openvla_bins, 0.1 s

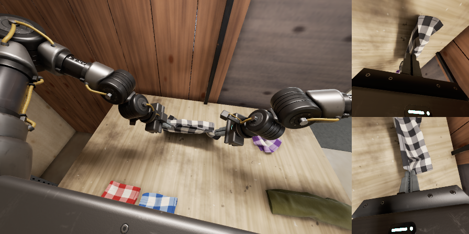R 182 67 575, -36 21 91, 24 -92 31, 2. L -34 37 600, 48 33 81, 9 -94 33, 2. Base. Camera 1447, 0 -64 -77

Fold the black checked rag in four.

129 117 126 127 128 128 5 129 117 126 126 128 128 0 128 128 128
